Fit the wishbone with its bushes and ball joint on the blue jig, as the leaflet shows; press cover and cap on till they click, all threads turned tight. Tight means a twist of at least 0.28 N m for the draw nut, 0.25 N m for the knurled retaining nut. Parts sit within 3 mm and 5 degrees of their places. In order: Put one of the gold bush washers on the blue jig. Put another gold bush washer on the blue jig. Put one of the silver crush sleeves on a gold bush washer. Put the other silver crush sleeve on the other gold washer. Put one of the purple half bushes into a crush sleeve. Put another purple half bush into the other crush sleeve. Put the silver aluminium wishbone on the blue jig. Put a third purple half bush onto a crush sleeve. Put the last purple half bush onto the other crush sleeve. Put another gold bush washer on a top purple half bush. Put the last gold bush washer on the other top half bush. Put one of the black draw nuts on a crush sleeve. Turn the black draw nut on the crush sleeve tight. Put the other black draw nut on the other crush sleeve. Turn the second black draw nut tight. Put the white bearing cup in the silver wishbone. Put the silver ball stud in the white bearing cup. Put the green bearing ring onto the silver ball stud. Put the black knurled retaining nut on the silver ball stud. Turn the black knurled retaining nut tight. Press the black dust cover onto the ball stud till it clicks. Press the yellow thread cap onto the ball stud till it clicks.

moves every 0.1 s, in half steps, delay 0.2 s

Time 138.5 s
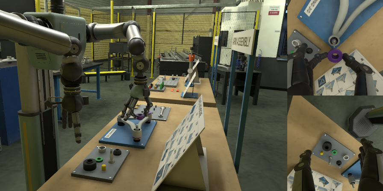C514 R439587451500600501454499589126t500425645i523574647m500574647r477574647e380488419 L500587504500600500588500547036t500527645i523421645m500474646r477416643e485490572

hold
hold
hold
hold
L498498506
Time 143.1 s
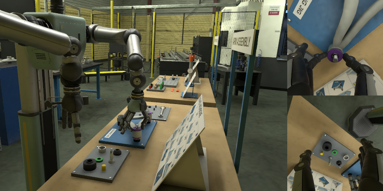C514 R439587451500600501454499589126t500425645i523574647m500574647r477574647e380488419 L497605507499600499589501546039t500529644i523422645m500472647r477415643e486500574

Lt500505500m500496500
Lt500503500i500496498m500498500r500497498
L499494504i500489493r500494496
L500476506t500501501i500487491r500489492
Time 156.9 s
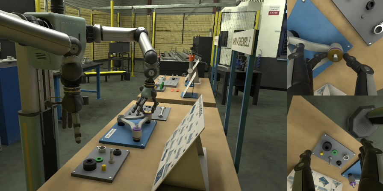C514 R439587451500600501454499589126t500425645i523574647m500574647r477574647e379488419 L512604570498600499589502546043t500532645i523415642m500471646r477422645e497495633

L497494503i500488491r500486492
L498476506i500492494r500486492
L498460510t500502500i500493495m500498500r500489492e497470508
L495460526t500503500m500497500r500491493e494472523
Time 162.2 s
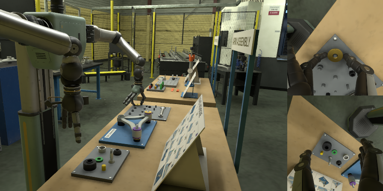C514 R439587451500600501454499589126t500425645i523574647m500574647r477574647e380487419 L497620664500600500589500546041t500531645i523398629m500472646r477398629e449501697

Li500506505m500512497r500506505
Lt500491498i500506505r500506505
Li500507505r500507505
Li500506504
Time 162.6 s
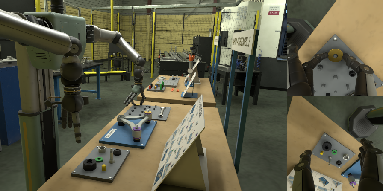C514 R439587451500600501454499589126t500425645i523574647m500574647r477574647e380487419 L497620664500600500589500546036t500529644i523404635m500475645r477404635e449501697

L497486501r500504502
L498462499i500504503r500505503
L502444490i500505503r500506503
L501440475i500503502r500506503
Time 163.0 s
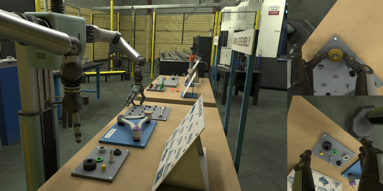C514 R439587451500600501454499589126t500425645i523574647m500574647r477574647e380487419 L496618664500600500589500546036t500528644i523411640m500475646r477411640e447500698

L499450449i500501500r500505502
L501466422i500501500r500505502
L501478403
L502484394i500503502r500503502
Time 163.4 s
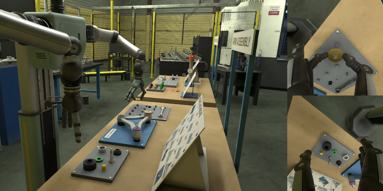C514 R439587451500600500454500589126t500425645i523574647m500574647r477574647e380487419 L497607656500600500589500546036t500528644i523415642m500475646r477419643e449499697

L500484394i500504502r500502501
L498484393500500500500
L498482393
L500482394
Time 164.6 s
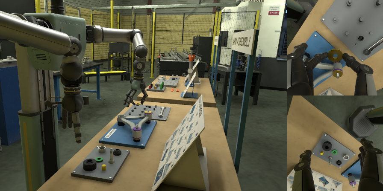C514 R439587451500600501454499589126t500425645i523574647m500574647r477574647e379488419 L497597586499600500589501546036t500528644i523422644m500475646r477422645e493496650

L500486394e523500396
L502482394498500499500e515484395
L502482394e507472388
L502484396e500480394
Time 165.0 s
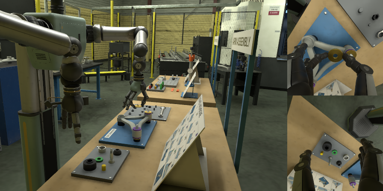C514 R439587451500600501454499589126t500425645i523574647m500574647r477574647e379488419 L497594562500600501589500546036t500528644i523422644m500475646r477422645e498492626

L502484396
L502482396499500497500e486486397
L501484398e476480389
L503482397e471486394
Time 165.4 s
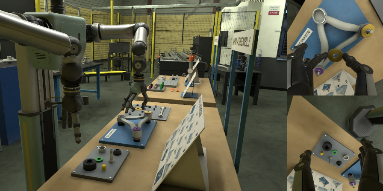C514 R439587451500600501454499589126t500425645i523574647m500574647r477574647e379488419 L497590538499600500589501547036t500528644i523422644m500475646r477422645e497488602

L502482396e465496398
L501484404
L501490422
L501500449
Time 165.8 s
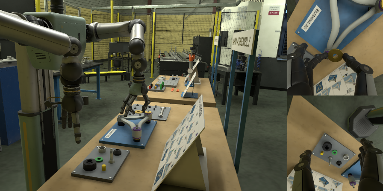C514 R439588451500600501454499589126t500425645i523574647m500574647r477574647e379488419 L498587515500600500589500546036t500528644i523422644m500475646r477422645e489487580

L501510475
L499516491
L498514499
L499508502
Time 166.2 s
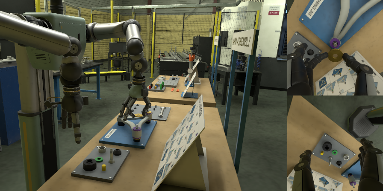C514 R439587451500600501454499589126t500425645i523574647m500574647r477574647e380488419 L498588504500600501589500546036t500528644i523422644m500475646r477422645e485489572

L497502501
hold
hold
L499498504
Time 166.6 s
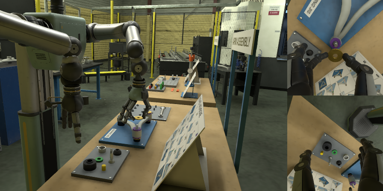C514 R439587451500600501454499589126t500425645i523574647m500574647r477574647e379488419 L498590504500600500589500546036t500528644i523422644m500475646r477422645e485490572

hold
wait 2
L497498508
hold
hold
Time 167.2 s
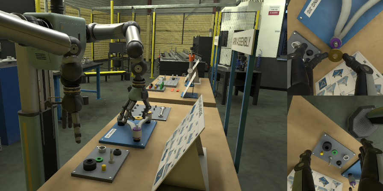C514 R439587451500600501454499589126t500425645i523574647m500574647r477574647e379488419 L498590504500600500589500546036t500528644i523422644m500475646r477422645e485490572

hold
hold
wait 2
L495516513499500502500
L492534523498500506500
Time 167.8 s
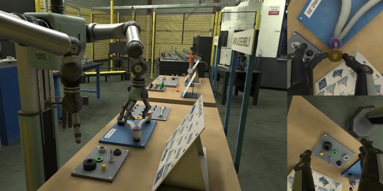C514 R439587451500600501454499589126t500425645i523574647m500574647r477574647e379488419 L498590504500600500589500546036t500528644i523422644m500475646r477422645e485490573

L493538519
L497530509
L496518505
L497508503
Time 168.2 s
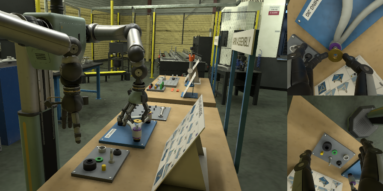C514 R439587451500600501454499589126t500425645i523574647m500574647r477574647e379488419 L497597507497600499588503547036t500528644i523422644m500475646r477422645e487495575

hold
hold
hold
hold
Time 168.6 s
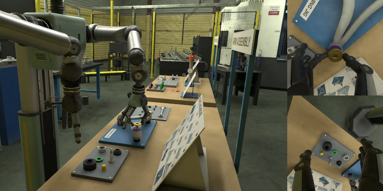C514 R439587451500600501454499589126t500425645i523574647m500574647r477574647e379488419 L497599507497600499588503546036t500528644i523422644m500475646r477422645e487496575

L499500502
L497504501
L497504503
L497504503
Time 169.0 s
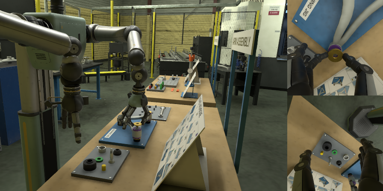C514 R439587451500600501454499589126t500425645i523574647m500574647r477574647e379488419 L497599507497600499588503547036t500528644i523422644m500475646r477422645e487496575

L499504504
hold
hold
hold
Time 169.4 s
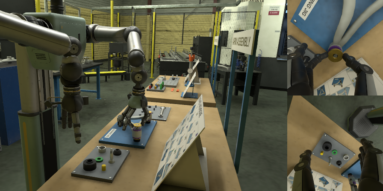C514 R439587451500600501454499589126t500425645i523574647m500574647r477574647e379488419 L497600507497600499588503547036t500528644i523422644m500475646r477422645e487497574

L497512503
L497524503t500493498i500501501m500509498
L497518503t500498500i500500501m500503500
Lt500501500i500500499m500499500
Li500500499
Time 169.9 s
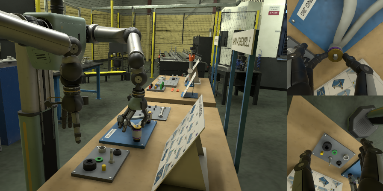C514 R439587451500600501454499589126t500425645i523574647m500574647r477574647e379488419 L497604507497600499588503547036t500528644i523422645m500474646r477422645e486499574

Lt500501500
Lt500501500i500499500m500499500
Lt500503500i500498500m500497500r500498499
Lt500504500m500496500
Lt500503500i500495498r500494497
Li500487493r500486492
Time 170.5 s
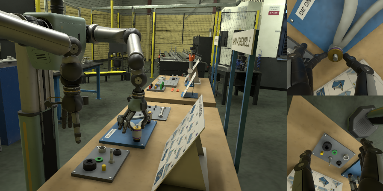C514 R439587451500600501454499589126t500425645i523574647m500574647r477574647e379488419 L497604507497600499588503547043t500532644i523420644m500471646r477421645e486499574

L499496502i500486492m500498500r500483490
L499484502i500487491r500484490
L497468503t500501500i500489492r500490493
L497464503i500492493r500494495
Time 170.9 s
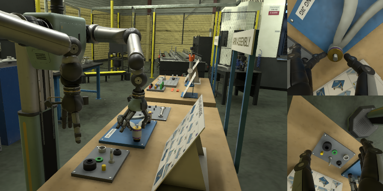C514 R439587451500600501454499589126t500425645i523574647m500574647r477574647e379488419 L497603507497600499588503547047t500533644i523406636m500468646r477404635e486499574

L497468503r500497497
L499480504499500502500i500497498r500497498
hold
hold
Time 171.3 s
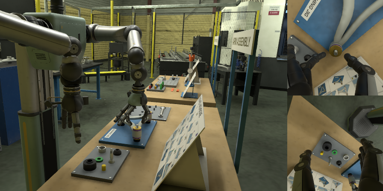C514 R439587451500600501454499589126t500425645i523574647m500574647r477574647e379488419 L496597507497600499588503546048t500534644i523398630m500468646r477398630e487495575

hold
Lt500501501m500499501r500499499
Lt500507502m500494502
Lt500520504m500481503r500498498
Lt500533502m500468501
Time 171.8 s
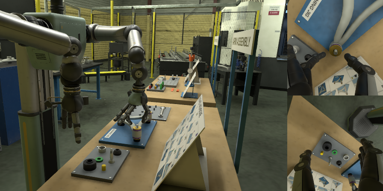C514 R439587451500600501454499589126t500425645i523574647m500574647r477574647e379488419 L497597507497600499588504546052t500535645i523397629m500466647r477399631e487495575

Lt500531500m500466499
Lt500525496m500476497
hold
hold
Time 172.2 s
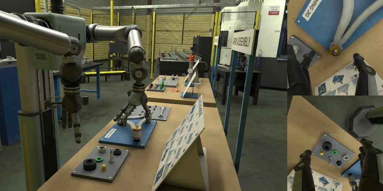C514 R439587451500600501454499589126t500425645i523574647m500574647r477574647e379488419 L497597507497600499588504546120t500568647i523397629m500430648r477399631e487495575

Lt500504499
hold
L499494504t500497500m500502500r500498498
L500476506t500491500m500505500
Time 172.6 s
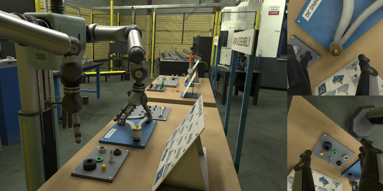C514 R439587451500600501454499589126t500425645i523574647m500574647r477574647e379488419 L496597507497600499588504546126t500575645i523397629m500426647r477399631e487495575

L500460511t500488500m500508500
L503460527t500490500m500510500e512468526
L506474549500502500500t500492499m500510499
L511494574500504500500t500494499m500510499
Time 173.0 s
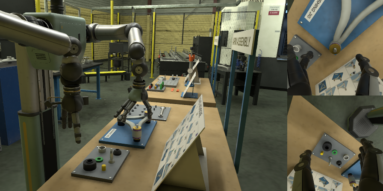C514 R439587451500600501454499589126t500425645i523574647m500574647r477574647e379488419 L497590510497600499589503546111t500564645i523397629m500435647r477400631e489490579

L515510593500504500500t500494500m500510500
L518516602500504500500t500494500m500511500
L516518604500504500500t500494500m500511500
L516518604500504500500t500493500m500512496e516500580
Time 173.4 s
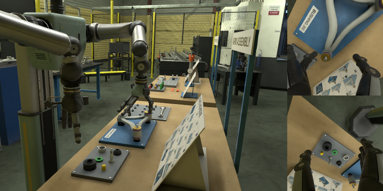C514 R439587451500600501454499589126t500425645i523574647m500574647r477574647e379488419 L501591528498600499590503544092t500557645i523397629m500448647r477400631e495489596

L516518604502504501500t500492500m500511491e511496581
L516516604502504501500t500492499m500511487e507498581
L516516604500504500500t500492496m500510488e502500584
L518516602501504498500t500491493m500510492
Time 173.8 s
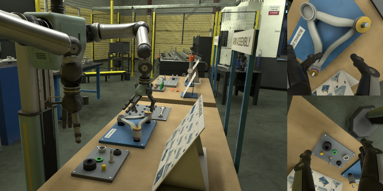C514 R439588451500600501454499589126t500425645i523574647m500574647r477574647e379488419 L505595550498600499591502541068t500549645i523397629m500464638r477400631e498488615

L517518604501504498500t500491491m500510497
L516516602500506500500t500491488m500503499
L516516604t500491490m500504500
L517518604500504500500t500491493m500503500
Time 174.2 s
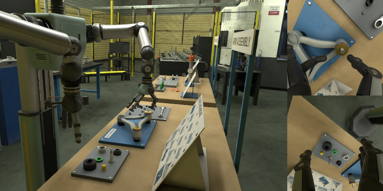C514 R439587451500600501454499589126t500425645i523574647m500574647r477574647e379488419 L510599572499600499593501537045t500537636i523397629m500474631r477400631e497488634

L516518602500504500500t500492497
L516518602501504498500t500493500e473522575
Re506496500 L517518600501504498500t500504503m500502499r500498498e468538578
L513526588500504500500t500497501m500501500r500497497
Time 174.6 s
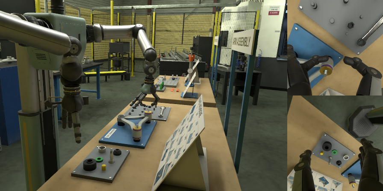C514 R439587451500600501454499589126t500425645i523574647m500574647r477574647e379489419 L514603594500600500594501535033t500528628i523397629m500477631r477400631e491491652

L512534572500504500500m500499500
L507542551
L505540527501502498500m500499500
L500540513t500499499e501528496
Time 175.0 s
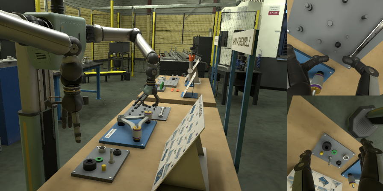C514 R439587451500600501454499589126t500425645i523574647m500574647r477574647e379488419 L518611610499600499595501532031t500526630i523397629m500477630r477400631e486497663

L500534506e498536499
L499522504e497522501
L497510503
hold
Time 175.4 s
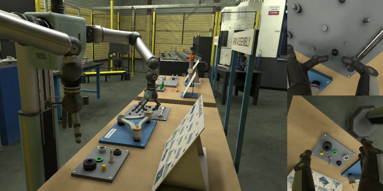C514 R439587451500600501454499589126t500425645i523574647m500574647r477574647e379488419 L518618612500600500595500532030t500525629i523397629m500477630r477400631e486503663

hold
hold
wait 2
L499498497
hold
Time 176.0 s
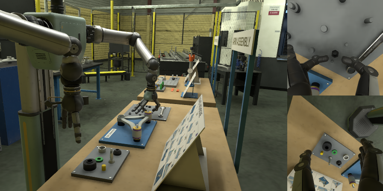C514 R439587451500600501454499589126t500425645i523574647m500574647r477574647e379488419 L518619612500600500595500532030t500525629i523397629m500477630r477400631e486503663

hold
hold
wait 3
L497512501
L497524503
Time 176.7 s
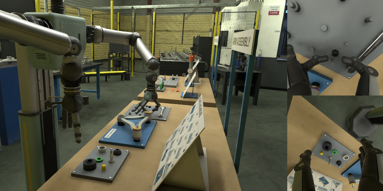C514 R439587451500600501454499589126t500425645i523574647m500574647r477574647e379488419 L518619611500600500595500532030t500525629i523397629m500477630r477400631e486503663

L497526503
L497522501
hold
L499502502
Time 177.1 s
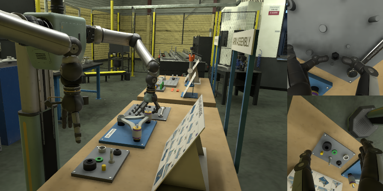C514 R439587451500600501454499589126t500425645i523574647m500574647r477574647e379488419 L518623611500600500595500532030t500525629i523397629m500477630r477400631e487506661

Lt500499500m500501500r500498498
Lt500496500m500504500
hold
Lt500496500m500504500
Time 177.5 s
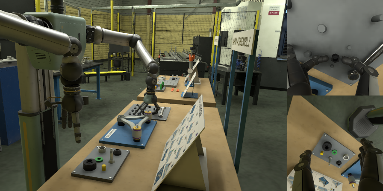C514 R439587451500600501454499589126t500425645i523574647m500574647r477574647e379488419 L518624611500600500595500532028t500524629i523397629m500478630r477400631e487506661

Lm500504500
Lt500497501m500504501
Lm500504500
Lt500497500m500505500
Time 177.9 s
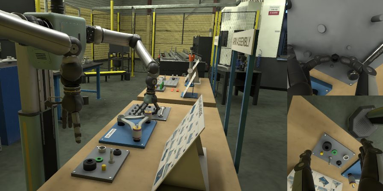C514 R439587451500600501454499589126t500425645i523574647m500574647r477574647e379488419 L518624611500600500595500532020t500520629i523397629m500483630r477400631e487506661

Lt500496500m500505500
Lt500500499m500502499
Lt500498498i500504503m500504497r500500499
L497502501t500496497i500506505m500507495r500503503
Li500506505m500507496r500506505
Lt500495498i500506505m500507497r500508506
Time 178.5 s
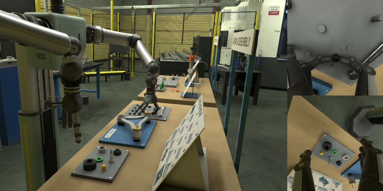C514 R439587451500600501454499589126t500425645i523574647m500574647r477574647e379488419 L518624611500600500595500532015t500519628i523400631m500486630r477401632e487506661

Li500506505r500508506
Li500506505r500508506
Li500506505m500508497r500506505
L501498503
L501478503i500508506r500508506
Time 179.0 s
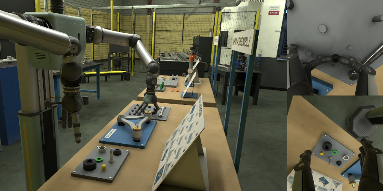C514 R439587451500600501454499589126t500425645i523574647m500574647r477574647e379488419 L517624611499600499595501532014t500518628i523403634m500486630r477403634e487506661

L502456501
L499430496
L496416488501496498500
L496422475500478500500
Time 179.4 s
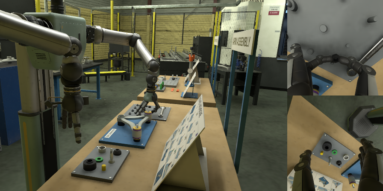C514 R439587451500600501454499589126t500425645i523574647m500574647r477574647e379488419 L518618611500600500595500532014t500518628i523410639m500486630r477410639e486502664

L495438466500458500500
Re503498499 L495454460500438500500e515484478
L494466457502422501500e519490471
L496474454503414499500e521498465
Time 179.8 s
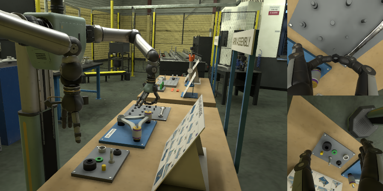C514 R439587451500600501454499589126t500425645i523574647m500574647r477574647e379488419 L517602606500600499585500552014t500518628i523411640m500486630r477411640e486497663

L493478449501412498500e521504465
L492478446501412498500e521506461
Re503500499 L492480446500412500500e521494454
L493482444500412500500e522486451
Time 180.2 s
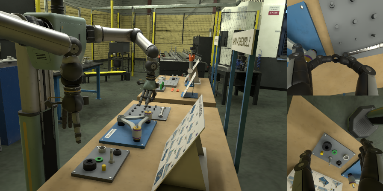C514 R439587451500600501454499589126t500425645i523574647m500574647r477574647e379488419 L516597595500600500538500593014t500518628i523411640m500486630r477411640e490497656

Re506492500 L495482443501412498500e521480448
L495482445501414498500e519474447
L495480445499414497500e516468444
L492484450499418497500e513484454
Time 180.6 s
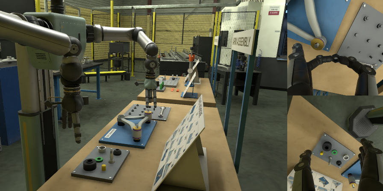C514 R439587451500600501454499589126t500425645i523574647m500574647r477574647e379488419 L515593582500600500473500596014t500518628i523411640m500486630r477411640e494492645

L494486457500428500500e511494459
L495496473500448500500e507492469
L497506484498468499500e504492478
L496514492498486499500e503506486
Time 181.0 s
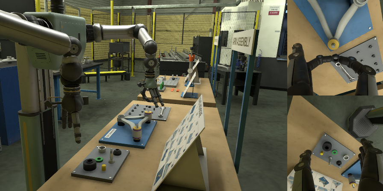C514 R439587451500600501454499589126t500425645i523574647m500574647r477574647e379488419 L513590572500600500425499567014t500518628i523411640m500486630r477411640e496489636

L499514497
L499510502500500500500
L499504504
L497502501
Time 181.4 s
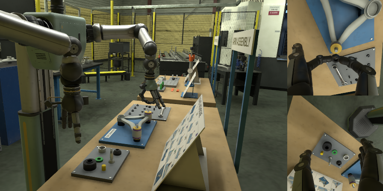C514 R439587451500600501454499589126t500425645i523574647m500574647r477574647e379488419 L513593570500600500419500559014t500518628i523411640m500486630r477411640e497490635

L497500501
hold
hold
hold
